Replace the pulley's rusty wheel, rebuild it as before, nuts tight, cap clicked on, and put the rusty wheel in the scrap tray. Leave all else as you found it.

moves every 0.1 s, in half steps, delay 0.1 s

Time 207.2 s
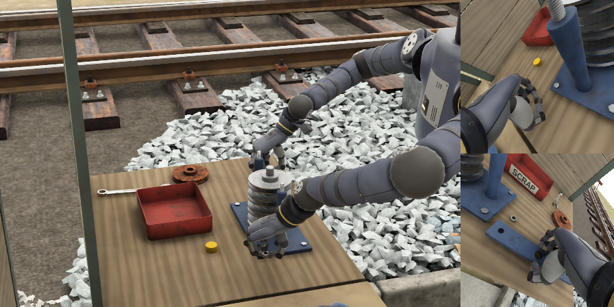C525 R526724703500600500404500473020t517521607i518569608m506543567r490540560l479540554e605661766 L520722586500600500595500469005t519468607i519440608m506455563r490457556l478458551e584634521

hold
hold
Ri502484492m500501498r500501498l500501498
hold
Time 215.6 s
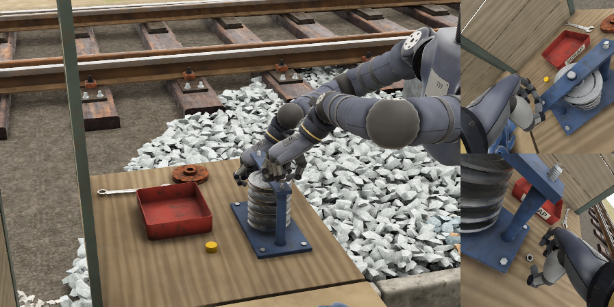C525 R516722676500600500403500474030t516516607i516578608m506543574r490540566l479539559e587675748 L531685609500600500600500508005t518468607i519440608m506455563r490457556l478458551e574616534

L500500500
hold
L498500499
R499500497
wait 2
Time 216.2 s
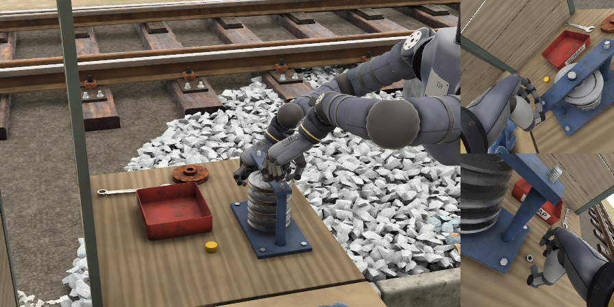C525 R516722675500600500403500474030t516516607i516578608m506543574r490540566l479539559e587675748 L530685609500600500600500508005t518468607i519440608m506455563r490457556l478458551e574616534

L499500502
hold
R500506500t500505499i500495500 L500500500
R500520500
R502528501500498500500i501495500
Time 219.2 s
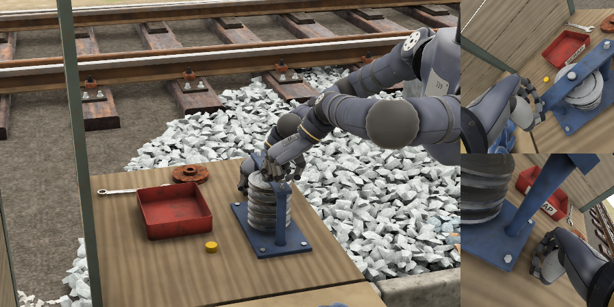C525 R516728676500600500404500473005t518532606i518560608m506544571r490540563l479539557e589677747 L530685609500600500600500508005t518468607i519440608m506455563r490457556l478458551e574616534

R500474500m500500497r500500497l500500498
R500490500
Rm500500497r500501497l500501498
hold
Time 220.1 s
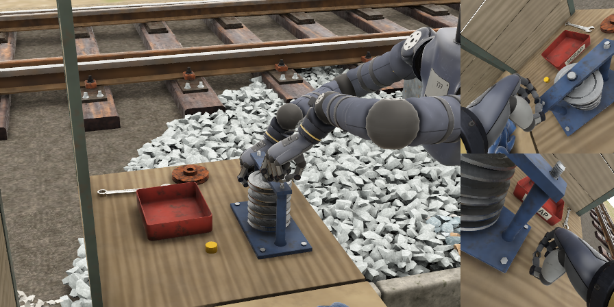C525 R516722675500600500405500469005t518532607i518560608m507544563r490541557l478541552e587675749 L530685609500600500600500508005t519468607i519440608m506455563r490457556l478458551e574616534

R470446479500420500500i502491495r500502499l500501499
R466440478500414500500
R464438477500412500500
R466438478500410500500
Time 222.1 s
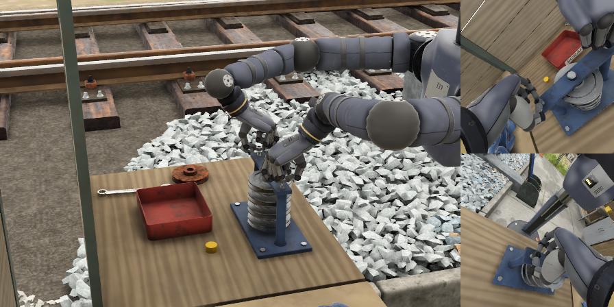C525 R519685655500600500600500509005t518532607i519560608m506545563r490543556l478542551e549635702 L530685609500600500600500508005t519468607i519440608m506455563r490457556l478458551e574616534

hold
hold
R500506500 L501506498
R501512503e500498504 L501512498e498502499
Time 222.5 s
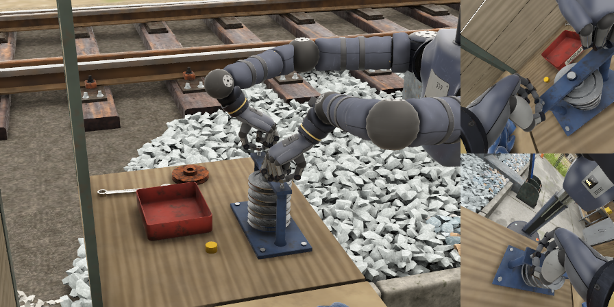C525 R519685655500600500600500509005t518532607i519560608m506545563r490543556l478542551e549635702 L530685609500600500600500508005t519468607i519440608m506455563r490457556l478458551e574616534

R501514503e500492504 L501514498e497502501
R500512500e499492502 L500512500e497502503
R500508500e499494497 L500508500
Re500490500 L500502500
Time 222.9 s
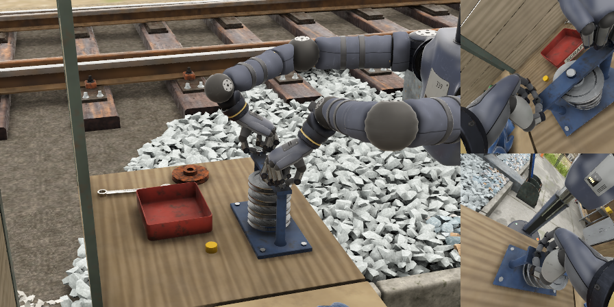C525 R519688655500600500600500509005t518532607i519560608m506545563r490543556l478542551e549634702 L530688609500600500600500508005t519468607i519440608m506455563r490457556l478458551e573617534

R500502500
hold
hold
R500502500499510502500t501510495i502488493e501494509 L500500500500508500500t500491495i501512493e502500501
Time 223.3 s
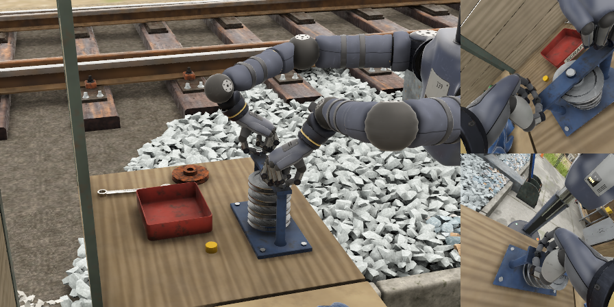C525 R519688655500600500600500509005t518532607i519560608m506545563r490543556l478542551e549633702 L530688609500600500600500508005t519468607i519440608m506455563r490457556l478458551e573617534

R500502500499526502500 L500500500500524500500t500490495i502512492
R500502500500556500500t501511495e504494538 L500500500500554500500
R498502499500582500500 L499500502501582498500
R498502499500586500500 L499500502501586498500e537490461
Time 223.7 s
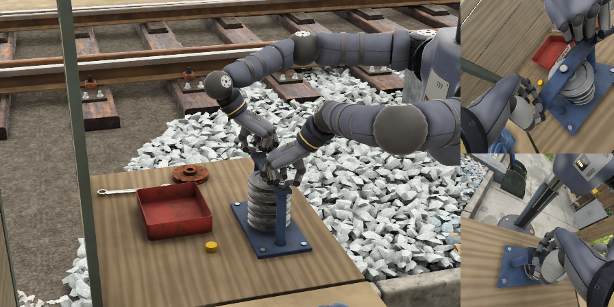C525 R518688655500600500598500479005t518532607i518560608m506545563r490543556l478542551e549631707 L530688609500600500598500479005t519468607i519440608m506455563r490457556l478458551e576617530

R499502502498578499500 L501500503500578500500e526474478
R499502502498570499500 L503500503502572501500
R499500502500566500500 L503500503502566501500
R499500502500562500500 L501500503502560501500
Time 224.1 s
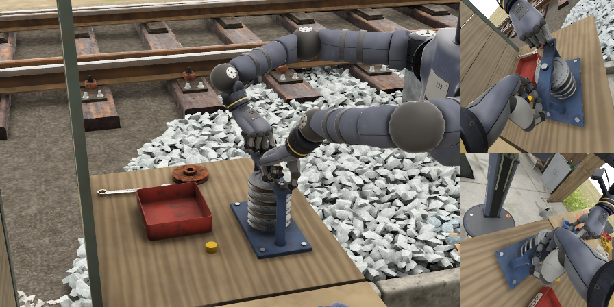C525 R518688655500600500571500429005t518532607i518560608m506545563r490543556l478542551e553632722 L530688609500600500570500429005t518468607i520440608m506455563r490457556l478458551e582613525

R499500502500560500500 L501500503500558500500e497542492
R499502502500566500500 L503500503500566500500e492576493
R499502502499572502500 L504500501500574500500e487594501
R499500502499576502500 L504500501500576500500
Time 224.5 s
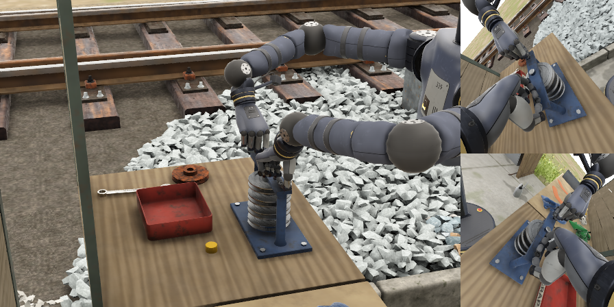C525 R518688655500600500529500404005t518532607i518560608m506545563r490543556l478542551e558632734 L530688610500600500530500405005t518468607i520440608m506455563r490457556l478458551e581622524

R501500503500578500500 L504500501500578500500
R501500503500580500500e526456532 L504500501500580500500
R501500503500574500500 L504500501500576500500
R501500503499566502500 L504500500500570500500
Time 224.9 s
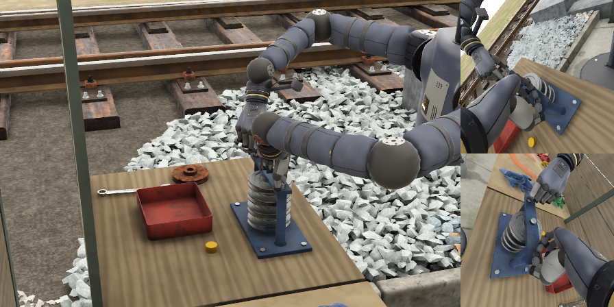C525 R517688656500600500471500404005t518532607i518560608m506545563r490543556l478542551e565625743 L530688610500600500472500404005t518468607i520440608m506455563r490457556l478458551e575634530

R502500501500564500500e506476502 L504500500499564502500
R504502501501566498500e503510508 L504500500499566502500
R504502501500570500500e497542503 L503500499499570502500
R502500501500574500500e490552492 L503500499497574501500e469486565
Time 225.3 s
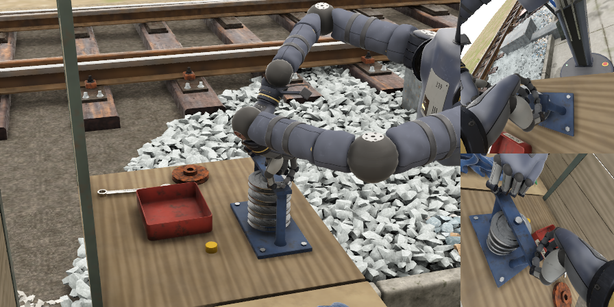C525 R517688656500600500425500434005t518532607i518560608m506545563r490543556l478542551e566623745 L530688611500600501424501435005t518468607i520440608m506455563r490457556l478458551e566636544

R502500501500584500500 L504500500497582501500
R502500501500594500500 L503500499499592502500e474486569
R502500501500600500500 L503502499499598502500t502490495i501513493e476470570
R502500501500598500500 L503500499499598502500e482448566
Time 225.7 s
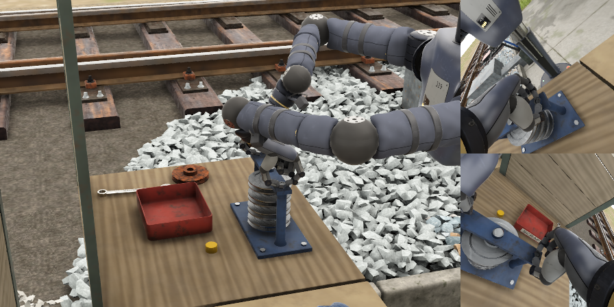C525 R518688656500600500400500496005t518532607i518559608m506545563r490543556l478542551e560628736 L531688611500600500400500497005t518468607i519440608m506455563r490457556l478458551e560631559

R502500501500568500500 L503500499500566500500
L501500498500526500500
R500500500503506499500
hold
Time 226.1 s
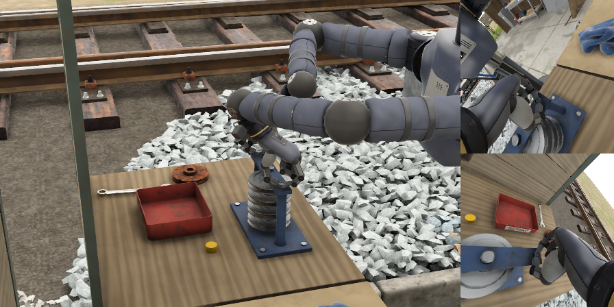C525 R518688656499600499403500526005t518532607i518559608m506545563r490543556l478542551e556629730 L531688611500600500404500527005t519468607i518441608m506455563r490457556l478458551e559627564

hold
R500500500500498500500t500510495i502489494 L500502500500496500500t500491495i502510494
R500500500500496500500t500504498i501495498 L500502500500494500500t500496498i501505498
R500500500500492500500t500499500i500501500 L500500500500492500500t500501500i500499500e501496496
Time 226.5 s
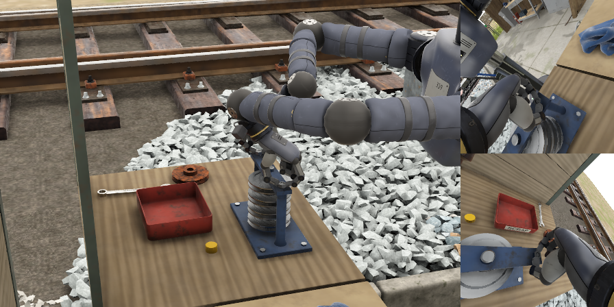C525 R518688656499600500403499525005t518532607i518559608m506545563r490543556l478542551e556629729 L531688611500600500403500525005t519468607i518441608m506455563r490457556l478458551e559627564

R500500500500482500500t500498500i500502500 L500500500500482500500t500502500i500498500e500496496
R498500499501450498500t500496501i500503500 L498502499500450500500t500504500i499497500
R498500499501418498500t500496500i500504500e536494562 L498502499500418500500t500505501i499496500e514506450
R499500497500404500500t499491500i499509499m500499504r500499504l500498503 L498500499500404500500t499508500i499490500m500501504r500502503l500502502
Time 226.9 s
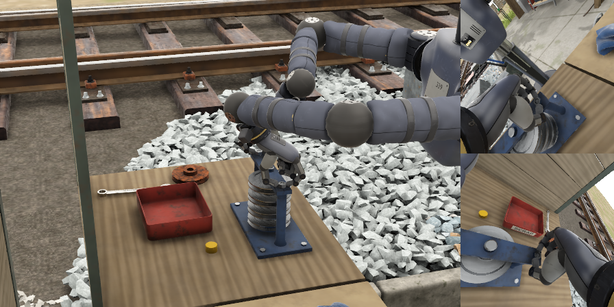C525 R518688656500600501400500498010t518529608i518562608m506545563r490543556l478542551e558629734 L531688611500600500400500498009t519471607i518438608m506455563r490457556l478458551e559627562

R501498498497402501500m500499506 L497498501502404501500t498505499i499492499m500501507r500503504l501503503
R501498498498410499500t499497499i499505500m500500506r500498507l501498506e529482535 L498498499503412499500m500502507r500502506l500502505e527502427
R499498497498420499500m500500506r500500504l501500504 L498498499503420499500m500500506
R497498497497426501500m500500506r500501503l501500502 L498498499500426500500m500500504r500500503l500500503e534492438
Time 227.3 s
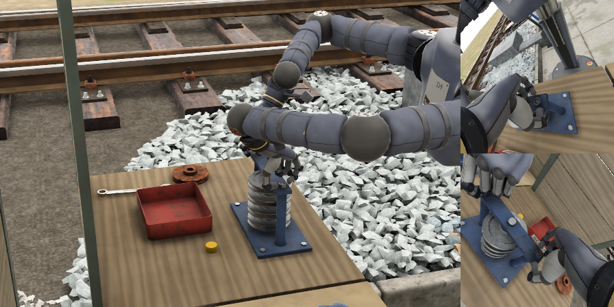C525 R518688656501600501429501429020t517522607i517570608m506544570r490541562l478540556e566626745 L530688611500600500429500429019t517477606i517429607m506457571r490460562l478461556e566628544

R498500499497430501500t500501500r500500502l500500502 L499500497500430500500m500499503r500500502
R498498499499430502500e493530495 L498500499502430501500r500500502l501500502e534486447
R501500498500426500500 L498500499502426501500r500500502
R503500499500418500500r500499501l500500501 L499498497500420500500m500500501r500500502l500500502e538472453
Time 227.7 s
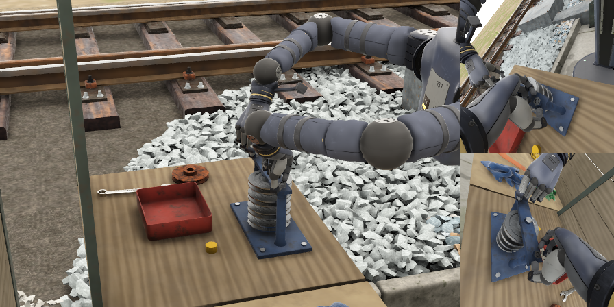C525 R517688656500600500475500403019t517523607i517570608m506544574r490541564l478540558e565631744 L530688610500600500477500403019t517477606i517429607m506456574r490460564l479461558e574625532

R501500496500416500500 L499498497500418500500
R501500496500420500500r500499501l501500501 L501500498502422501500l500500501e529450477
R501500498500426500500r500500501 L500500500502428501500
R502500501500434500500r500500501 L500498500500434500500e512410518
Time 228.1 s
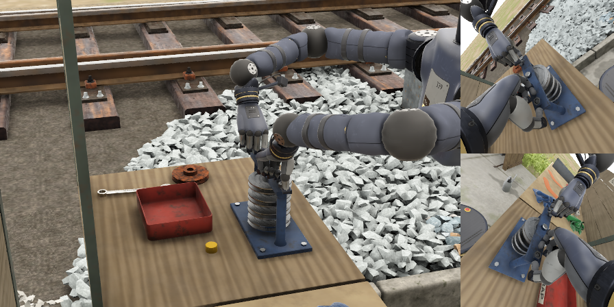C525 R518688655500600500534500406019t517523607i517570608m506544574r490540565l479540559e559636734 L530688610500600500534500406019t517477606i517429607m506456574r490460566l478461559e580614526

R502500501500444500500 L500498500500444500500
R502500501500452500500 L500498500500452500500e503434529
R500500500500456500500 L502500501501454498500e500478511
R501500498502454501500 L503500499501452498500e500518489
